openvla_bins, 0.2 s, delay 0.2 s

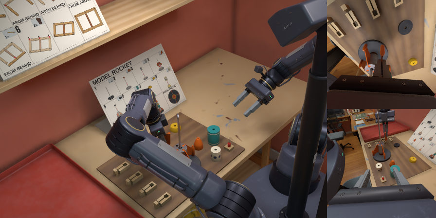R 304 -3 1557, -72 69 7, -43 -52 74, 66. L -3 118 1522, 30 68 67, -26 -62 74, 2. Base. Camera 1167, -8 -79 -61

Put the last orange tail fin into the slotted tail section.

128 128 128 128 128 128 154 131 122 131 133 166 157 0 128 128 128
